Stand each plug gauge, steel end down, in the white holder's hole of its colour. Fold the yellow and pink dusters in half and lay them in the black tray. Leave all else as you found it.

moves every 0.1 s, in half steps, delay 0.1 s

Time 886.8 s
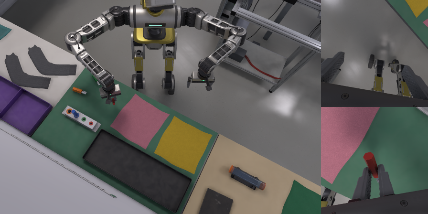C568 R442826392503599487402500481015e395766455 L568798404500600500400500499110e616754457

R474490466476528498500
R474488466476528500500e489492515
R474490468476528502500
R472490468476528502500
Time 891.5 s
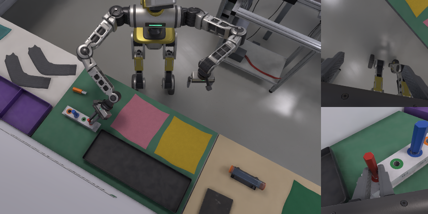C568 R411831361430550448441501580015e409776442 L568798404500600500400500499110e616754457

R500500500
hold
hold
hold
R500500500500500500513
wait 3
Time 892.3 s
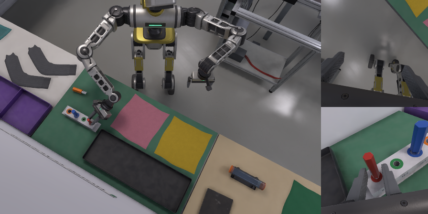C568 R411831361430550448441501580028e409776442 L568798404500600500400500499110e616754457

hold
hold
R517492513502502498500
R532484530506506494500
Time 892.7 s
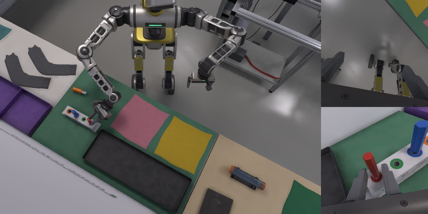C568 R411831361430550448441501580028e409776442 L568798404500600500400500499110e616754457

R531480544507512490500
R521482553509518485503
R509488554511522481500
R499494550513526479500
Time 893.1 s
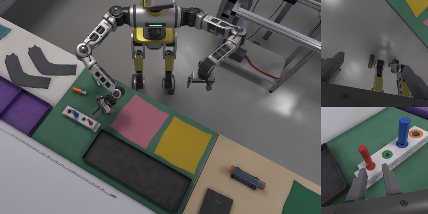C568 R417827371431559458449501586031e407774444 L568798404500600500400500499110e616754457

R493498551513526477500
R491500551510526475503
R489500551508528475500
R489500551508528475500
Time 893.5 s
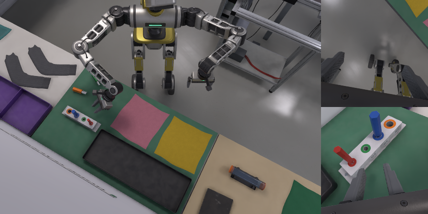C568 R416826382436573477467501594034e402773447 L568798404500600500400500499110e616754457

R491500551506526476500
R493498551506526474503
R493498551504528474500
R493500549502528474500e468496534
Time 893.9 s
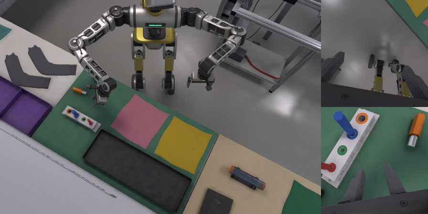C568 R414826392447584491484501599037e397773452 L568798404500600500400500499110e616754457

R493500549502526474500e468494536
R495500548500526474503
R495500548498526474500
R493500547498526474500
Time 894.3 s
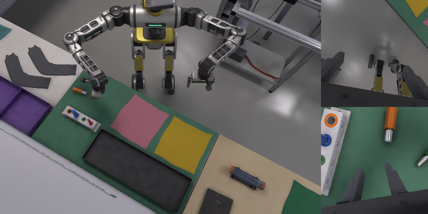C568 R413826402463593501504501600040e390773460 L568798404500600500400500499110e616754457

R493500547496526474500
R495502544496528474500
R495502544494528474500
R495502544492526474500
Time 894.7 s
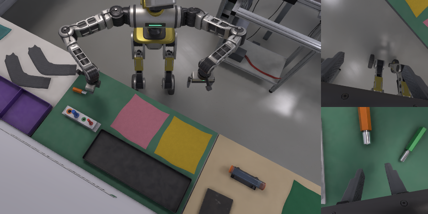C568 R412826412483598504525501597040e383773472 L568798404500600500400500499110e616754457

R495502544490526475500
R495502542490526477500
R495500540490526477500
R493502541488526477500
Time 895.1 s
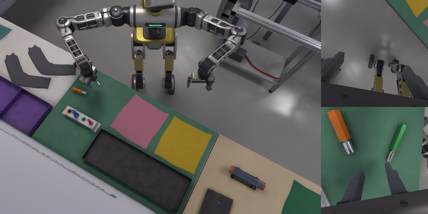C568 R410826422501600498544501590040e378773487 L568798404500600500400500499110e616754457

R493502543487526477500
R493502543485526479500
R493502541485526479500
R492502539483526479500
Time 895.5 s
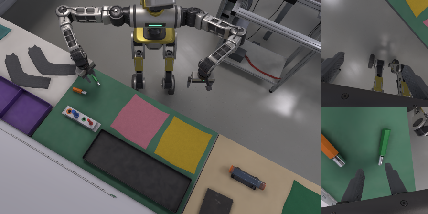C568 R409827431517598486561501580040e376771506 L568798404500600500400500499110e616754457

R490502539483526481500e516496593
R490502539483526483500
R492500533483522485500
R492500529485518487500
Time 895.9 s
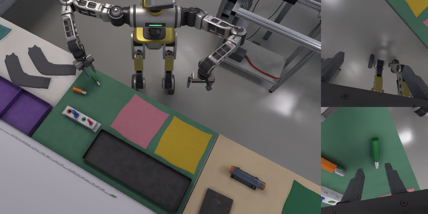C568 R407827440527591467577500564040e381770531 L568798404500600500400500499110e616754457

R493500520489514491500
R497500514494510494500
R498500506
hold
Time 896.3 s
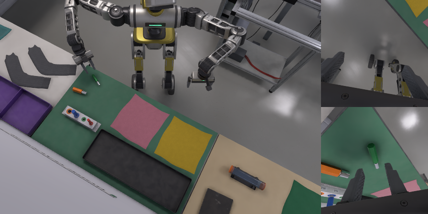C568 R406827444528586459582500557040e384769538 L568798404500600500400500499110e616754457

hold
R505518492
R511534483
R513544477
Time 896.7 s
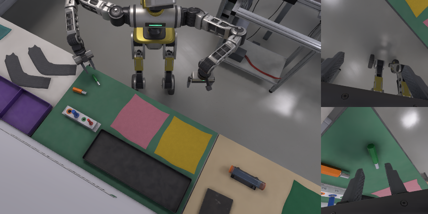C568 R407829443529586459582500557040e383769536 L568798404500600500400500499110e616754457

R515544477
R513540479
R511532483
R509528485
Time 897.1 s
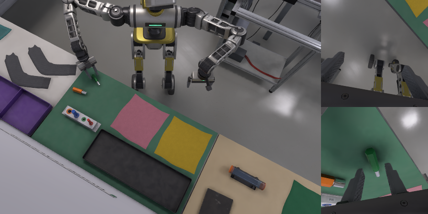C568 R409838438529586459582500557040e380769528 L568798404500600500400500499110e616754457

R507526490e493508480
R506516494
hold
hold
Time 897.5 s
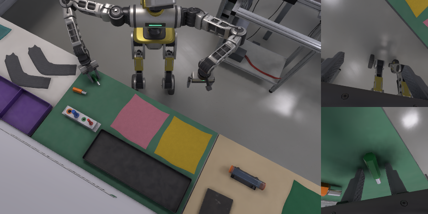C568 R411843436529586459582500557040e379770525 L568798404500600500400500499110e616754457

hold
R498500500500500500460
hold
hold
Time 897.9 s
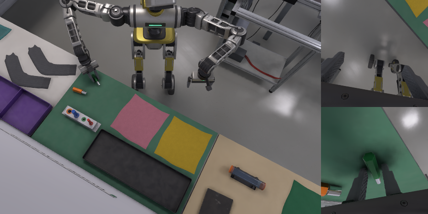C568 R411843437529586459582500557018e379770525 L568798404500600500400500499110e616754457

hold
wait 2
R500476496502496502500
R499454492506492506500
R499454486513484509500
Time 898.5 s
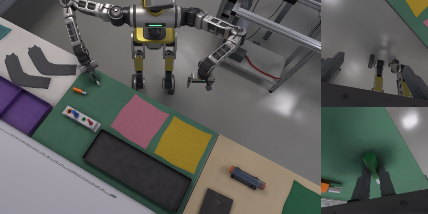C568 R411839436528587460581500558017e379770525 L568798404500600500400500499110e616754457

R499468478517478513500
R496480468519474517500
R496484464519474519500
R496486462519472521500
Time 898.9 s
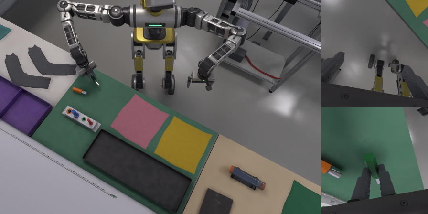C568 R410833431524594476570500571017e377771515 L568798404500600500400500499110e616754457

R494486462517472521500
R493486460515474521500
R491486460513474523500
R491486460513472523500
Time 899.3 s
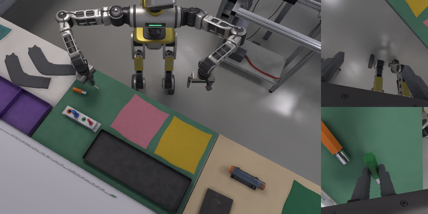C568 R409830422512599493554500584017e376773496 L568798404500600500400500499110e616754457

R491488458512472523500
R491488458510474525500
R491486458510474525500e522492432
R491488458510472525500e524492438
